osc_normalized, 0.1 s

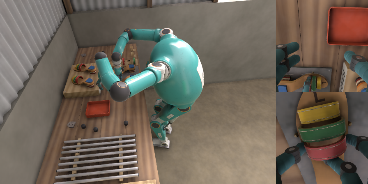R 412 41 46, 2 0 -100, 18 -98 1, 34, tips 0 -33 145, 12 43 146, -12 -8 142. L 385 294 201, -1 0 -100, 95 32 -1, 73, tips 0 46 145, 12 -44 146, -12 -44 147. Base. Camera -45 1010 956, 21 -67 -71, -97 -25 -4

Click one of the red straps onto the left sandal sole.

[0.000, 0.000, 0.000, 0.000, 0.000, 0.000, 0.70, 0.000, 0.000, 0.000, 0.000, 0.000, 0.000, 0.000, 0.000, 0.000, 0.000, 0.000, 0.000, 0.000, 0.000, 0.000, -0.15, 0.000, 0.000, 0.000, 0.000, 0.000, 0.000, 0.000, 0.000, 0.000, 0.000, 0.000, 0.000]
